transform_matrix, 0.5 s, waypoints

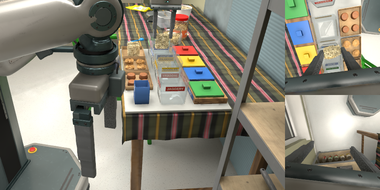R 547 -442 245, 0 0 -100, 0 100 0, 128. L 587 346 203, -1 1 -100, -96 -27 1, 61. Base. Camera 682 -825 607, -12 84 -52, 98 17 4
right matrix: -1.000 0.000 -0.002 0.547 0.000 1.000 0.000 -0.442 0.002 0.000 -1.000 0.245; gripper: 0.128
left matrix: 0.269 -0.963 -0.008 0.587 -0.963 -0.269 0.008 0.346 -0.010 0.005 -1.000 0.203; gripper: 0.061
base: 0.000 0.000 0.000

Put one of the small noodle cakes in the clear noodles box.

right matrix: -1.000 0.000 -0.001 0.547 0.000 1.000 0.001 -0.442 0.001 0.001 -1.000 0.245
left matrix: 0.257 -0.966 0.003 0.620 -0.966 -0.257 0.010 0.306 -0.009 -0.006 -1.000 0.199; gripper: 0.060
